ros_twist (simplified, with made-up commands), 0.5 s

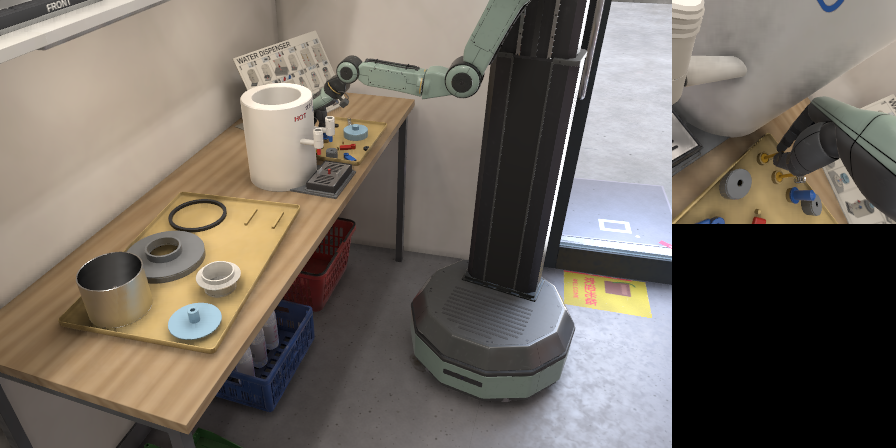R 205 -604 873, -15 -9 -98, 42 -91 2, 0, tips 19 44 149, 22 66 151, 8 53 90, -13 48 80. Base. Camera 1676 371 1683, -71 -44 -55, -50 86 -4

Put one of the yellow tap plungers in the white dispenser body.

twist: {linear: {x: 0.000, y: 0.000, z: 0.023}, angular: {x: 0.00, y: 0.00, z: 0.00}}
gripper: {position: 0.000}
thumb: {thumb_x: 0.002, thumb_y: 0.016, thumb_z: -0.004}
index: {index_x: 0.004, index_y: -0.015, index_z: -0.005}
middle: {middle_x: 0.002, middle_y: -0.001, middle_z: -0.013}
ring: {ring_x: 0.000, ring_y: 0.000, ring_z: -0.012}
cmd_vel: {linear: {x: 0.000, y: 0.000}, angular: {z: 0.000}}
